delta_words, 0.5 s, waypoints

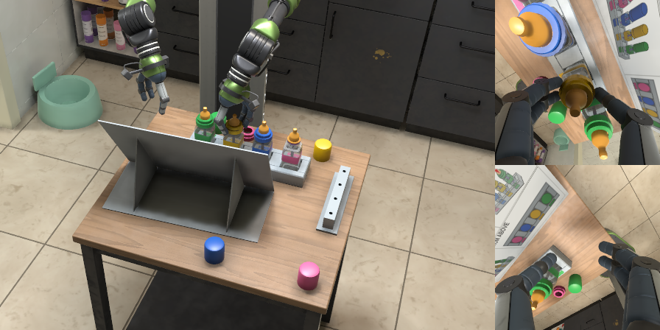R -205 1137 1484, 0 100 0, -58 1 82, 60, tips 0 -39 145, 12 38 147, -12 38 147. L 15 1172 1437, 3 100 2, -77 3 -64, 45, tips 0 32 146, 12 -29 147, -12 -31 147. Base. Camera 1299, 3 68 74, 100 -4 0

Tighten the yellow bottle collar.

R right 0 open 1t500499500i500500500m500500500 L left 1 down 1 away 1 cw 69 close 18t500474490i500520493m500521493 B500500500
